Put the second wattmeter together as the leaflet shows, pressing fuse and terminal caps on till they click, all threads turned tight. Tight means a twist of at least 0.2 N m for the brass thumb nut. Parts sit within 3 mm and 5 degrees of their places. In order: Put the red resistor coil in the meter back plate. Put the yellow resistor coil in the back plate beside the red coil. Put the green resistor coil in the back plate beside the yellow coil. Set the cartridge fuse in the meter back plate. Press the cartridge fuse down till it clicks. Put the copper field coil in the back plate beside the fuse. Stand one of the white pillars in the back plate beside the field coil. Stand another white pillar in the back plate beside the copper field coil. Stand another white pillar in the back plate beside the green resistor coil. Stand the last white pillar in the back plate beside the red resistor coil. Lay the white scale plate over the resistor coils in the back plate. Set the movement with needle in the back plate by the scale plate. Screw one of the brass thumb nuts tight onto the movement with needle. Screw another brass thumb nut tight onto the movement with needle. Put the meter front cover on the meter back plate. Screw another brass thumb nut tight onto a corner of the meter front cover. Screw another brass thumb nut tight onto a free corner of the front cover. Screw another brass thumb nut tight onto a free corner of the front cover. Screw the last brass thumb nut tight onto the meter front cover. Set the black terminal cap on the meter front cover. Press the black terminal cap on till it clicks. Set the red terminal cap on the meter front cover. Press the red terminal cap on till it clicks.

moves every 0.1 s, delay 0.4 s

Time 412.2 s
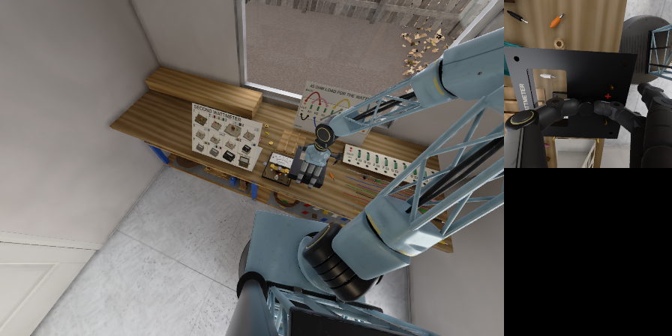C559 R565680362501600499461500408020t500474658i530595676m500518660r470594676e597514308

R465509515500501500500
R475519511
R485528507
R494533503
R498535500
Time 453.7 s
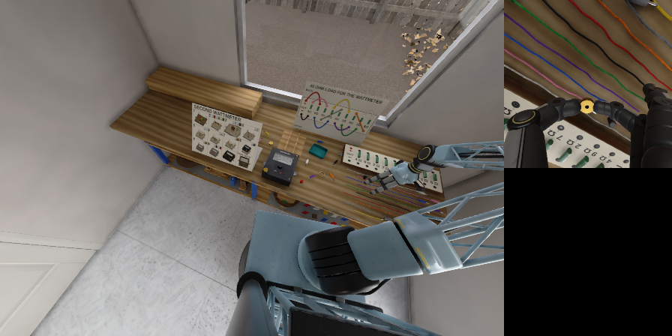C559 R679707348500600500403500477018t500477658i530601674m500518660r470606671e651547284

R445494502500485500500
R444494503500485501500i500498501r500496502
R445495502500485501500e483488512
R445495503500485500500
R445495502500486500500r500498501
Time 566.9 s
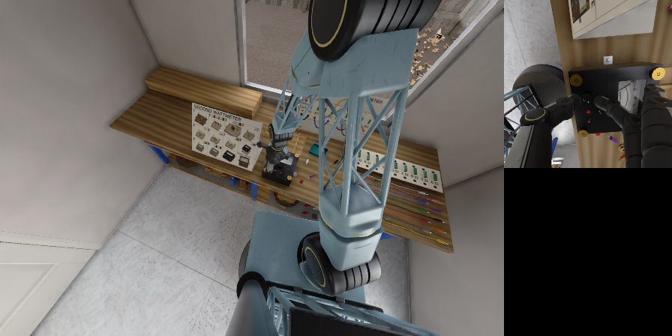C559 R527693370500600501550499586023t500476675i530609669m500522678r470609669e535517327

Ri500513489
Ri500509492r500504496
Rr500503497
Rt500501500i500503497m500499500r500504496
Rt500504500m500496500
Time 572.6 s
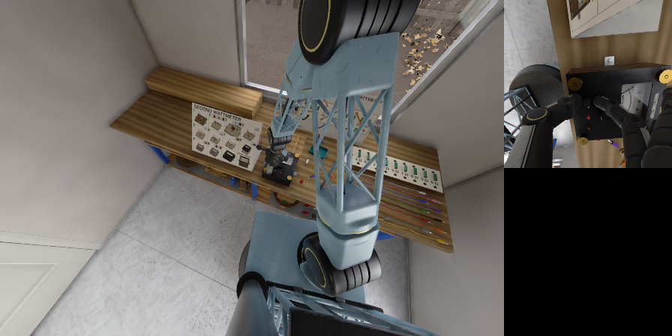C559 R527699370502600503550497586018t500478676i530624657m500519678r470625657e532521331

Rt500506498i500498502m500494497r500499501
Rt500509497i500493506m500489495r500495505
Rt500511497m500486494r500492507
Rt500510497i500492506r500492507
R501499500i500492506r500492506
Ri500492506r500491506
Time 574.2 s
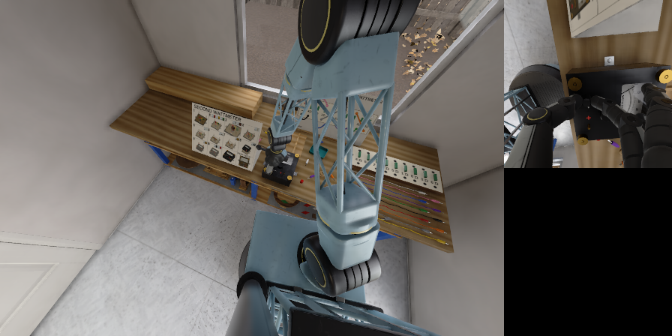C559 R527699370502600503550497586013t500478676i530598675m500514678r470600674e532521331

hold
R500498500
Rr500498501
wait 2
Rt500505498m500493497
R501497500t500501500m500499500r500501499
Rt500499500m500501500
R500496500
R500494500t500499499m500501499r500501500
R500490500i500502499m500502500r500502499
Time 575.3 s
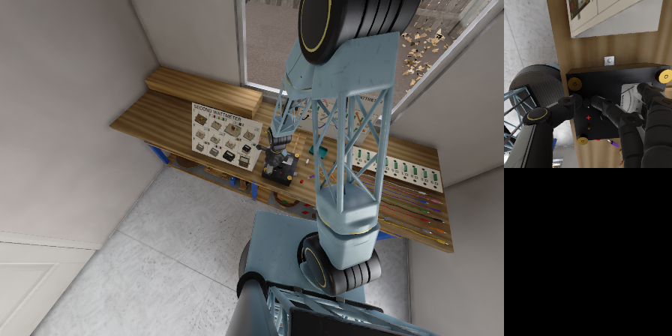C559 R527698370502600503550497586015t500477676i530594676m500515678r470595676e532520331

R500486499t500496500i500504498m500505500r500504499
R500484499i500513494m500507500r500512493
R500489500t500498500i500519489r500517490
Rt500501500i500516490r500516490
R500500500t500501500i500514490r500514490
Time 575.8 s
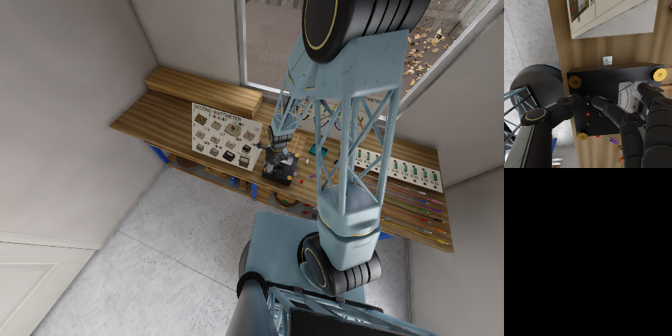C559 R527693370502600503550497586021t500475676i530596675m500518678r470599675e532518327

Ri500509493r500511491
R502499499t500498500i500507495m500503500r500508493
R513498497500499500500i500504497r500505496
R526497494500498500500i500503498r500503498
R540496489500497500500i500503498
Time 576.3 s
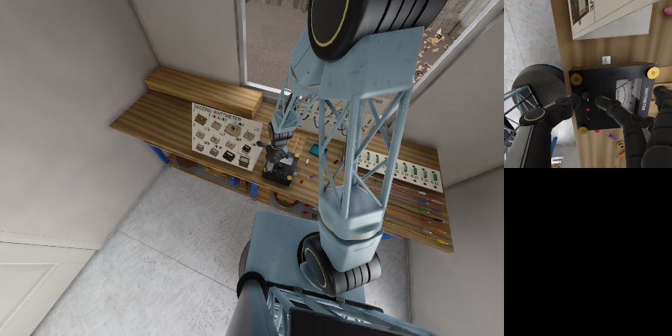C559 R527691370502600503550497586025t500474676i530618662m500523678r470619661e533516325

R549496486500497500500i500503498
R554496486500497500500
R555498486500497500500
R553506486500497500500
R549516486500497500500
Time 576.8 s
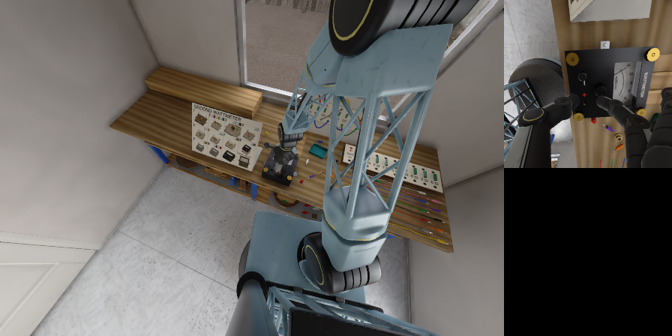C559 R542690366502600503547497588030t500472676i530624657m500526678r470625657e543513323

R539529489
R525538493500499499500
R511536497
R504526499
R501513499
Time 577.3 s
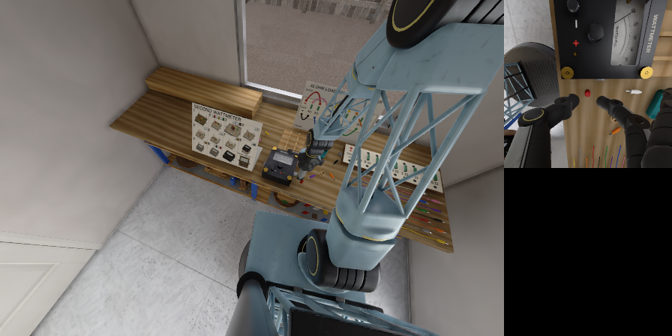C559 R568698359501600503542497590030t500472676i530625657m500526678r470625657e563515326

R500505499500500500500
hold
hold
hold
hold
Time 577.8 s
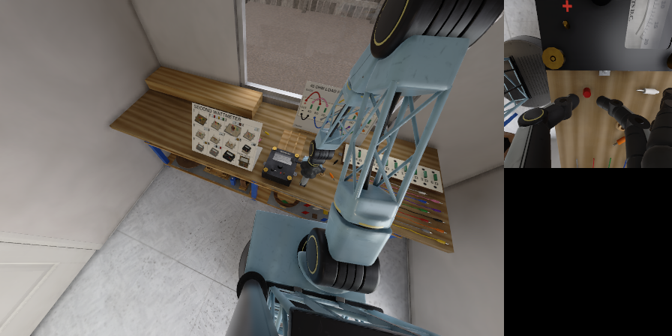C559 R570707358501600503542497591030t500472676i530625657m500526678r470625657e565524337

R501507501
R501514501
R501518501
R501516500
R500510500
R500504500
R500500500
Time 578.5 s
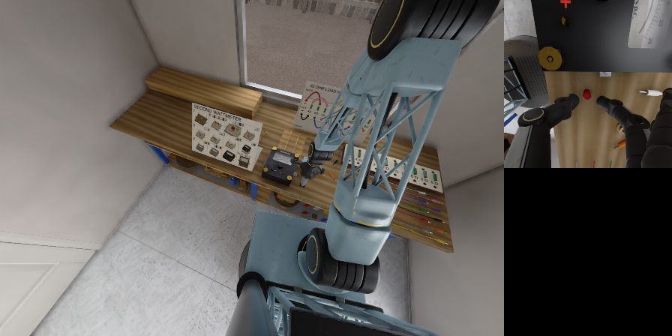C559 R571711358501600503542497591030t500472676i530625657m500526678r470625657e566528342

Rt500502500m500499500
Rt500505500m500496500
hold
Rt500505500m500496500
Rt500505500m500496500
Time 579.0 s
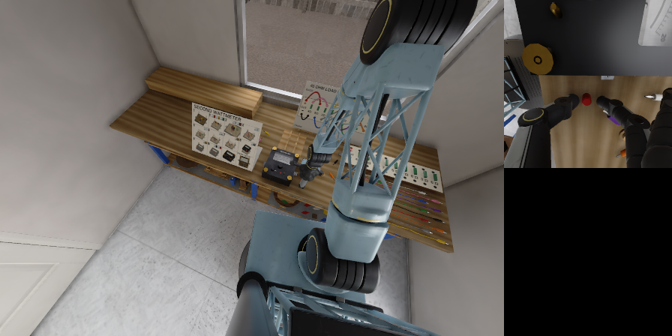C559 R571715358501600503542497591030t500472676i530625657m500526678r470625657e566531344

Rt500505500m500496500
Rt500505500m500496500
Rt500505500m500496500
Rt500502499m500497499
Rt500504498i500496503m500491497r500497503
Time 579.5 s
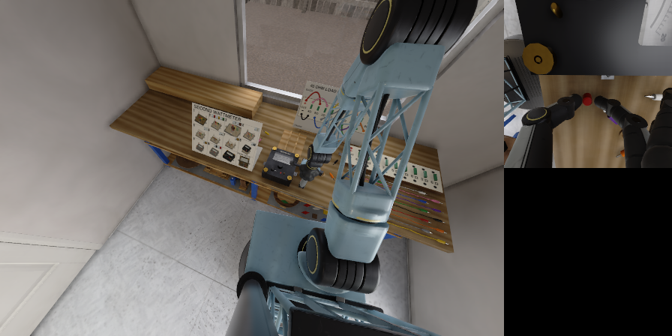C559 R571715358501600503542497591018t500479676i530625657m500520678r470625657e566531344

Rt500508496i500493506m500486494r500493506
Ri500493506m500486494r500491508
Rt500509497i500492506m500486495r500492506
Ri500492506r500492506
Ri500492506r500493505
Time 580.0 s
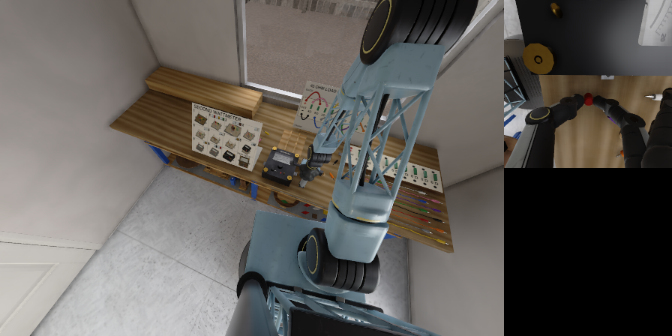C559 R571715358501600503542497591014t500481676i530622659m500518678r470623658e566531344

Ri500492505r500497502
Ri500492505
R500498500i500493504
R500491500i500492504
R500481500
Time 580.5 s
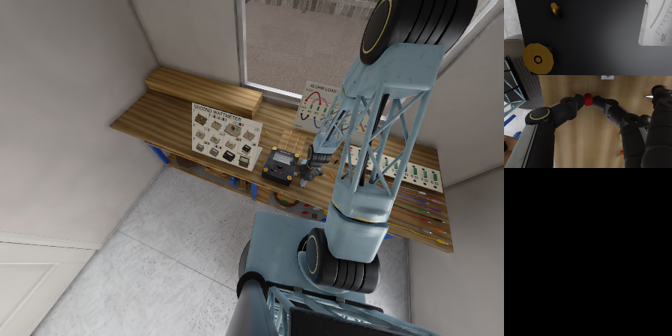C559 R571715358501600503542497591013t500482675i530611668m500518678r470608671e566531344

R499468500i500494503
R496459501i500494502
R487455502
R477458503
R464469506
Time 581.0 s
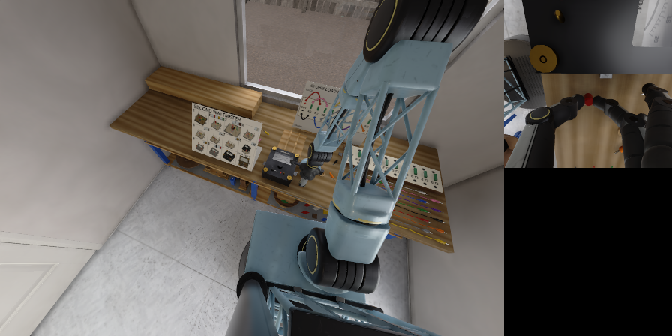C559 R571707358501600503542497591013t500482676i530599674m500518678r470605672e566524337

R456482507
R453494508
R457501507
R469507505
R482510503
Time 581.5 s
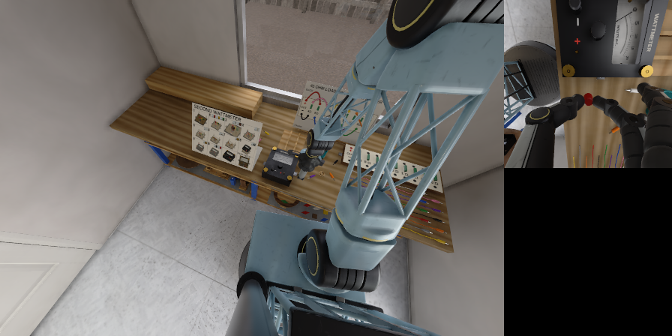C559 R559690360502600503542496591013t500482676i530594676m500518678r470605672e553511320

R493508501
hold
hold
R501500500
hold
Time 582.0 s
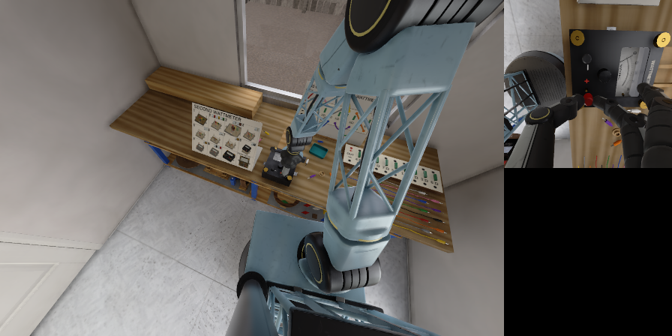C559 R543692363502600503542497591013t500482676i530594676m500518678r470605672e543514323

hold
hold
R500501500
R499503499
R499504499
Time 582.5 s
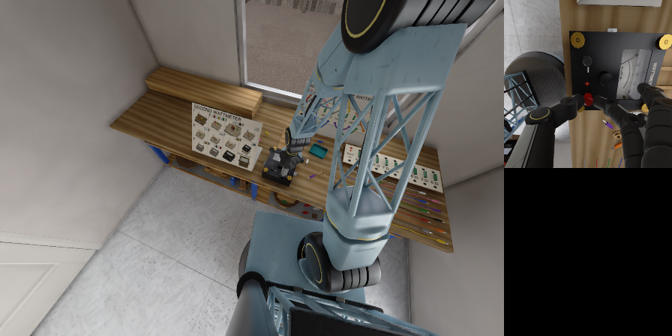C559 R543692363501600503542497591013t500482676i530594676m500518678r470605672e544514324

R499505499501500499500
R500505499
R500505499
R500505500
R500505501
R499505500
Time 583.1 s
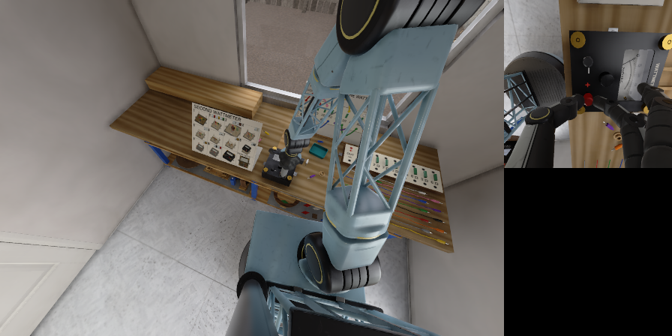C559 R543694363502600504542496591013t500482676i530594676m500518678r470605672e542515325

R500504500
R500504500
R500505500
R500505500
R500505500
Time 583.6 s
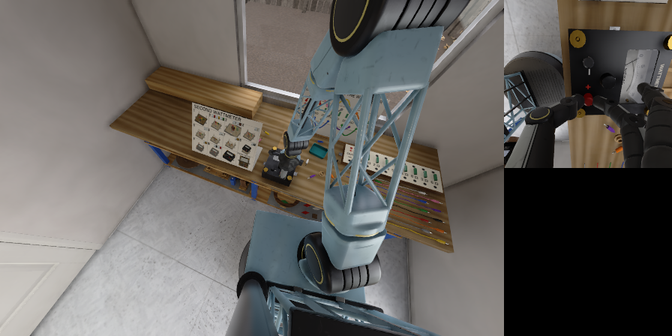C559 R543697363502600504542496591013t500482676i530594676m500518678r470605672e542517328

R500500500
R500499500
hold
hold
hold
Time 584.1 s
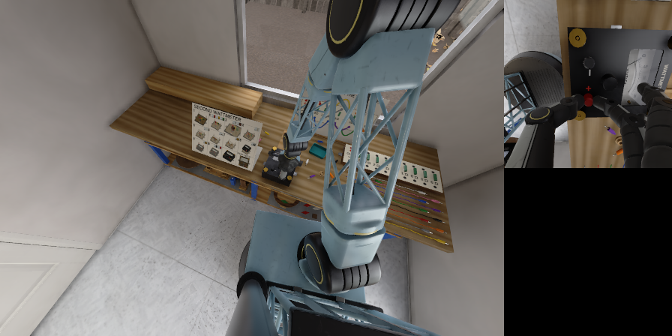C559 R543698363502600504542496591012t500482675i530594676m500518678r470605672e541518329

hold
Rt500506498m500490497r500502499
R500499500t500502499m500497499r500501500
R500498500t500499500m500501500
hold
R501499500t500499500
R501498500t500499500m500501500
R500495501499500501500t500495500i500504498m500503500r500503498
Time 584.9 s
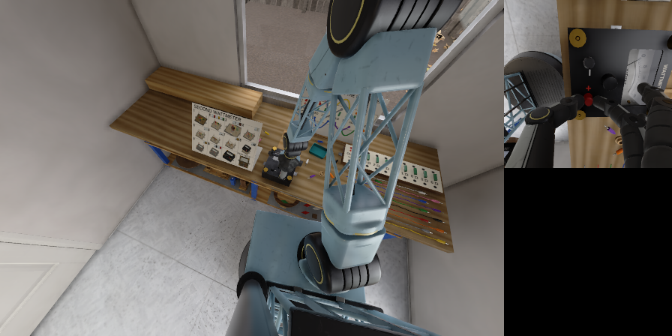C559 R543698363502600504542496591014t500481676i530594676m500519678r470606672e541518329

R500491501498500501500t500495500m500504500
R502490502497500501500i500510496m500502500r500507495
R501490502497500501500i500514493r500507495
Ri500519488r500513490
Ri500517488r500511492
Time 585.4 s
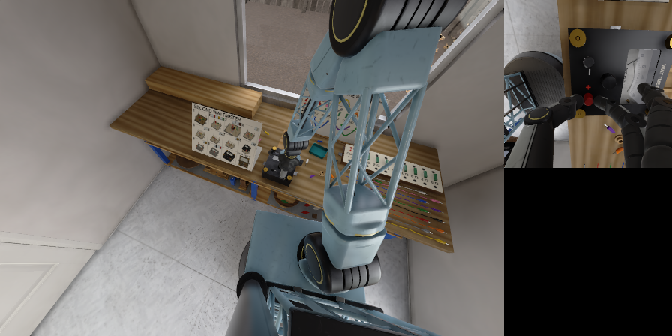C559 R543696363502600503542497591020t500478676i530596675m500521678r470605672e543516327

Ri500513491
Ri500508494r500513489
Ri500504496r500510492
Rr500508493
Ri500504496
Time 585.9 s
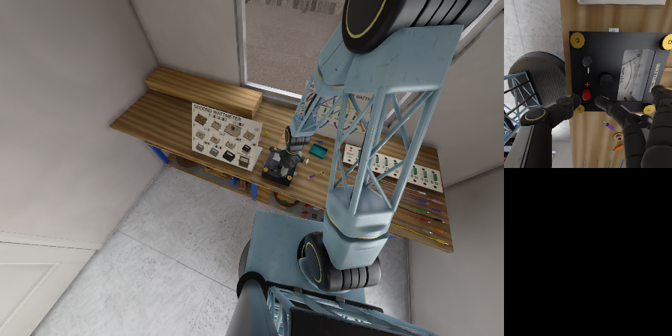C559 R543693363501600500542500591024t500475676i530618662m500523678r470613667e545515326

Ri500505496
Rt500502500m500498500
Rt500505500m500495500
R501499500m500495500
R501499500500500501500t500505500m500495500
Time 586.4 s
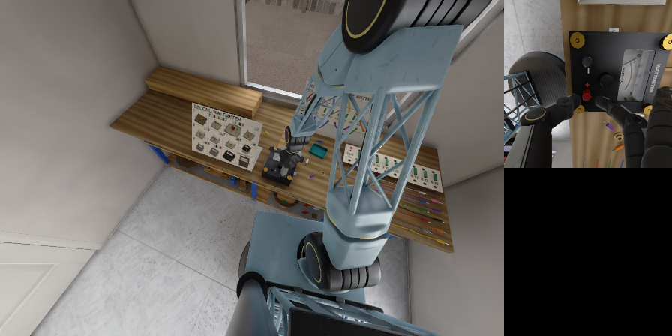C559 R543693364501600500542500591024t500475676i530621660m500523678r470624657e545515326

Rt500505500m500495500
Rt500505500m500495500
Rt500505500m500495500
Rt500505500m500495500
Rt500505500m500495500
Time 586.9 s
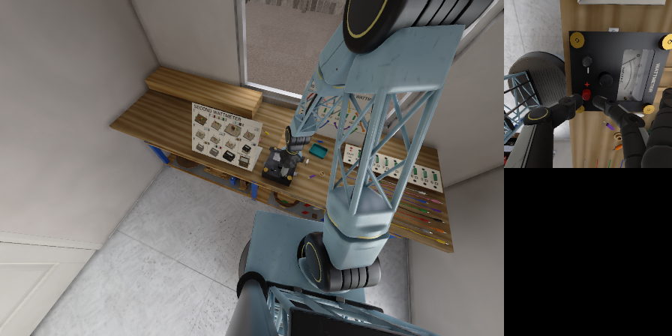C559 R543693364500600500542500591014t500480676i530625657m500517678r470625657e546515326

Rt500505500m500495500
Rt500505500m500496500
R500501500t500508497i500499501m500487495r500498502
R500506500t500519491i500496504m500471484r500495505
R500511500t500515493i500492507m500477488r500493506
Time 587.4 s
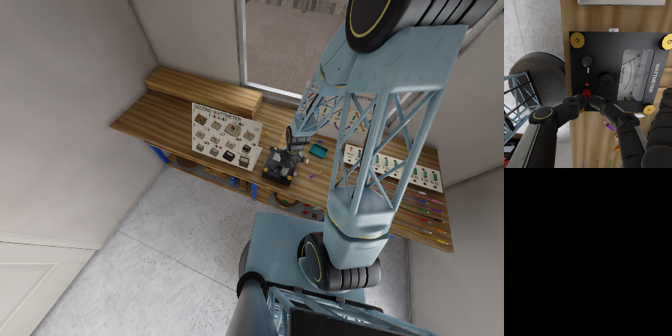C559 R543693364500600500542500591000t500488676i530625657m500510678r470625657e547515326

R500511500t500508496i500492507m500487494r500492507
R500511499t500504498i500492507m500493497r500492506
Rm500492497r500493505
Ri500499500r500498501
R500509500t500505499i500504497m500490497
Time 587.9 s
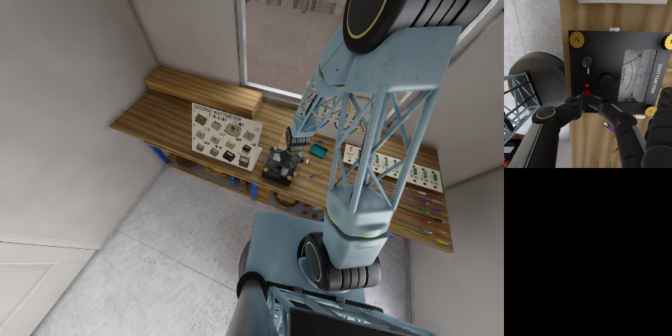C559 R543695364500600500542500591000t500490675i530620662m500508678r470619662e546516328

Ri500506495m500488496
R500510500t500506498m500487495
R500511500t500507498m500486495
Rt500508498m500485494
Rm500484493
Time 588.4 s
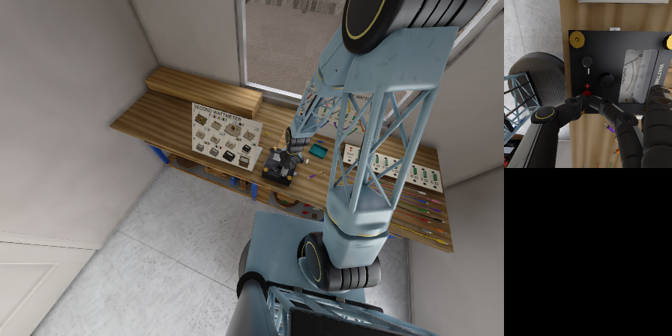C559 R543695364500600500542500591000t500490674i530613667m500509678r470613666e546516328

Rt500509497m500483493r500499500
Rt500510497i500504497m500481492r500499501
hold
Rt500511496i500503498m500479491r500498501
R500500501t500512495m500478490r500497502
R500497500t500513495i500499501m500477489r500497502
R500494499501500499500r500497502
Rt500507496i500501499m500486492r500501499
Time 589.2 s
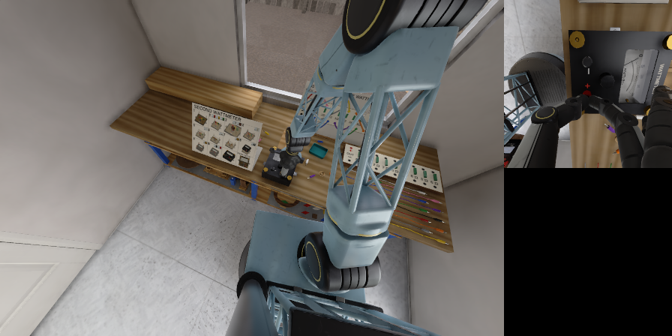C559 R543695364499600500542500591000t500490675i530617664m500509678r470612667e547516328

Rt500493500i500505496m500503498r500510493
R500500500t500485501i500505496m500514500r500514489
Rt500485501i500505496m500515501r500513490
Ri500505495r500507494
Ri500505496
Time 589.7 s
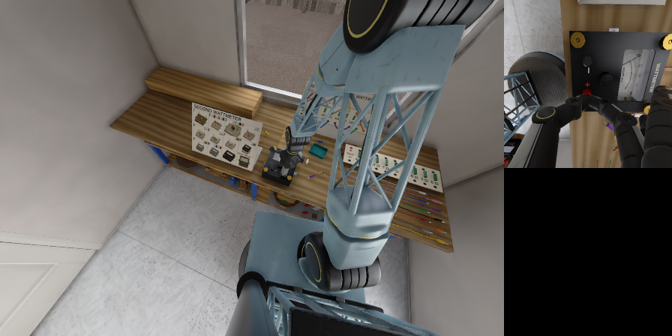C559 R543693363500600501542499591000t500489675i530616665m500508677r470612667e546515326

Ri500505496m500502500
R500501500
R500506500i500503497
R500511500501500499500
R500513500502500499500
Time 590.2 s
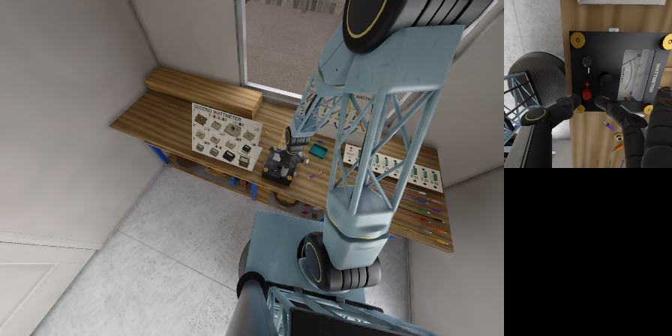C559 R543693363500600500542499591025t500475676i530622660m500523678r470624657e545515325

R500511499503500499500
R500507499
R500503500
hold
Rt500502500m500498500
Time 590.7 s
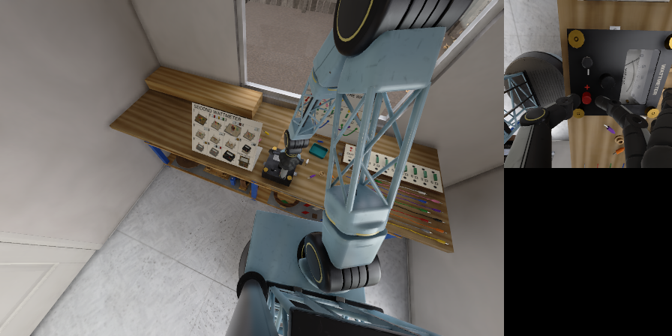C559 R543698363502600503542497591026t500474676i530625657m500523678r470625657e543518330

Rt500505500m500495500
Rt500505500m500495500
Rt500505500m500494500
Rt500500499m500494500
Rt500499500m500494500
Rt500502499m500498499
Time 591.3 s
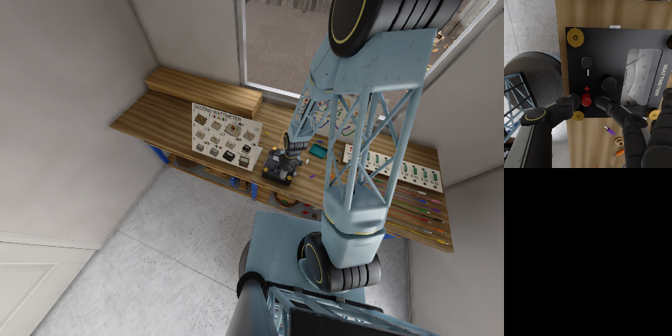C559 R543699363502600504542496591020t500477676i530625657m500520678r470625657e542518330

Rt500507498i500498502m500494497r500498502
Rt500510497i500493506m500490495r500493506
Rt500512496m500486494
Ri500492506r500492506
R500499500i500492506r500492506
Ri500492506r500492506
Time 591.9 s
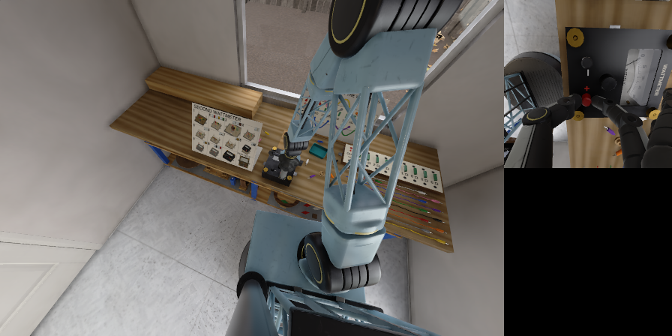C559 R543699363502600504542496591014t500478676i530624658m500515678r470624658e542518330

Ri500492505r500492505
Ri500492505r500492505
Ri500492505r500492505
Ri500492505r500492505
Ri500492504r500492504
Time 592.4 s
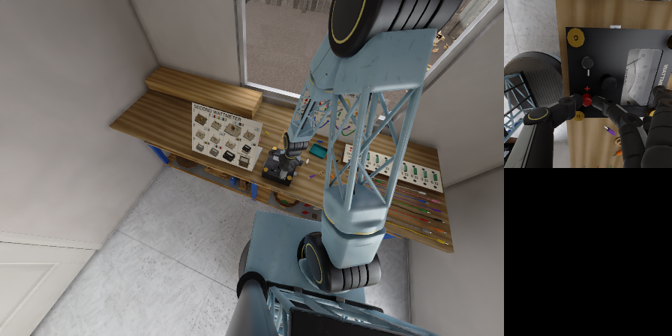C559 R543699363502600503542496591013t500479676i530612667m500515678r470612667e542518330

hold
hold
R500498500i500496502r500496501
R500497500
hold
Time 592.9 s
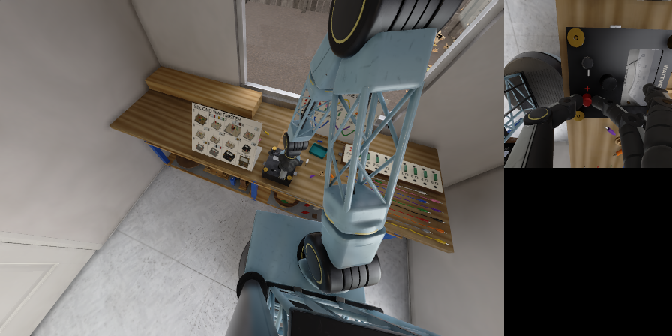C559 R543699363502600503542496591013t500479676i530599674m500515678r470599674e542518330

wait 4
Rt500505498m500493497
R500497500t500501500m500499500
R500496500t500499500m500501500
R500496500
R500494500t500499499m500501499
R501491500i500502499m500502500r500502499
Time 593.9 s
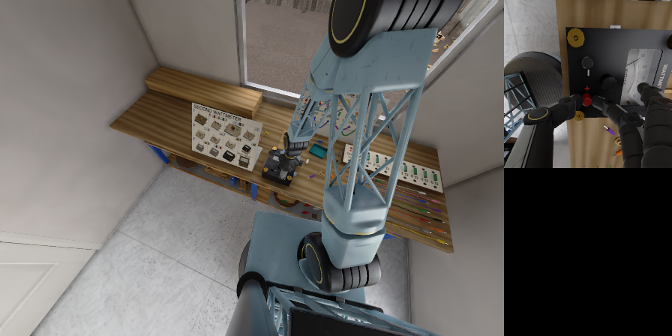C559 R543698363502600504542496591014t500478676i530594677m500516678r470594676e542518330

R501486500t500495500i500506497m500506500r500506498
R500484499t500496500i500517491m500506500r500517491
R500488500t500498500i500517490r500520489
R500496500i500516490r500519488
Ri500514490r500514490
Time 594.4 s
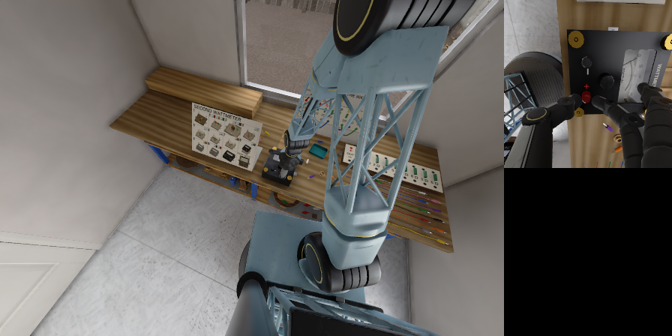C559 R543694363502600504542496591019t500476676i530596676m500519678r470596675e543515326

Ri500511491r500509493
R500498499i500507494r500505495
R500489500i500504496
R500479501r500502498
R500470504r500505496
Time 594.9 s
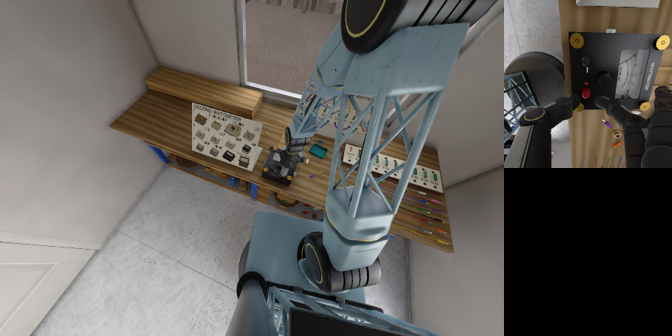C559 R543691363502600504542496591026t500474676i530620661m500523678r470622660e543513323

R499466508499500500500t500498500i500501499m500503500r500505496
R499466511t500495500m500506500
R499468513498500500500t500491500m500509500
R499470514t500490500m500510500
R498471515
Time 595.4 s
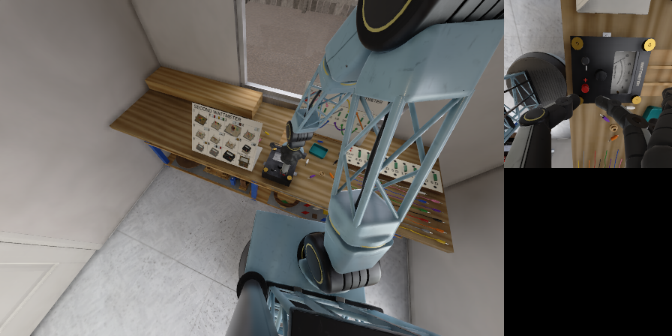C559 R543678365502600503542496591028t500473676i530624657m500524678r470624657e545507312

R498470515499500501500
R499471514
R499476512499500501500
R499483508
R499491505
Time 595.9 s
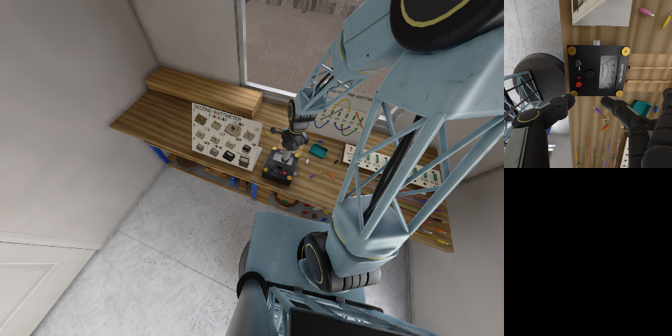C559 R542664372501600501542498591048t500463676i530624657m500535678r470623658e546503302

hold
hold
R500500500
hold
hold
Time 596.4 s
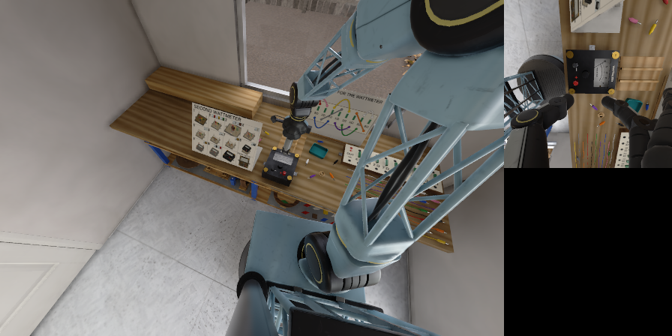C559 R542656376500600500542499591049t500463676i530624657m500535678r470623658e547502298

hold
hold
hold
hold
hold
